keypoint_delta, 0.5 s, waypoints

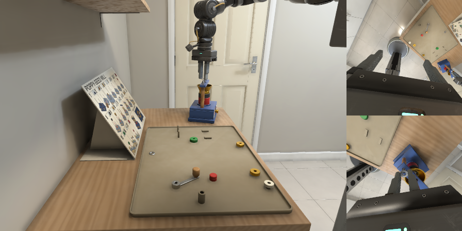R 140 189 1070, 0 100 0, -70 0 71, 20. L 240 -157 423, 0 100 0, -51 0 86, 110. Base. Camera 1275, 0 34 94, 100 1 0

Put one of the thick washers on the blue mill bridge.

R500511500494501508508501493 L500500500 B500500500
